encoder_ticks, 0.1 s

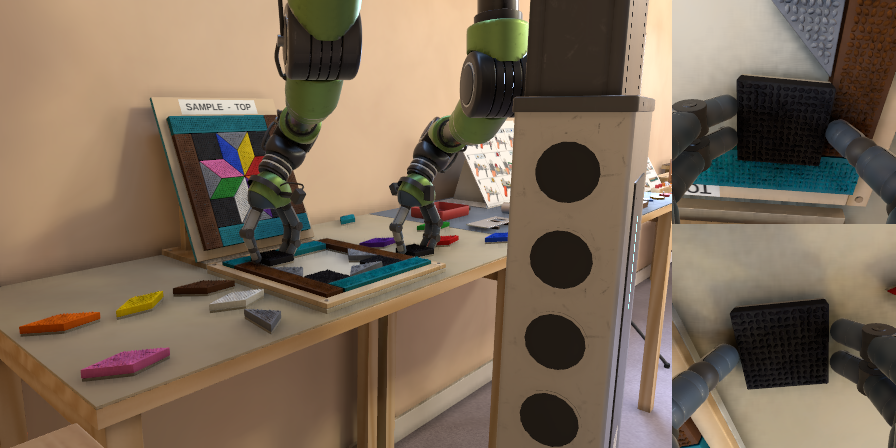R joints 54 -16 95 33 -102 57, 263 -370 15, 0 0 -100, -36 -93 0, 60, tips 0 -39 145, 12 38 147, -12 38 147. L joints -48 27 47 -32 -98 -52, 441 -99 35, -1 0 -100, 22 98 0, 57, tips 0 36 145, 12 -38 147, -12 -38 147. Torso joints 816. Base. Camera -226 751 303, 51 -84 -20, -85 -52 0
2660,1871,3129,2429,890,2702,60,0,-39,145,12,38,147,-12,38,147,1499,2351,2581,1689,928,1456,57,0,36,145,12,-38,147,-12,-38,147,816,0,0,2048

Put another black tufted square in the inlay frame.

2660,1871,3129,2429,890,2702,41,0,-34,145,12,33,147,-12,33,147,1499,2351,2581,1689,928,1456,62,0,40,145,12,-41,147,-12,-41,147,816,0,0,2048
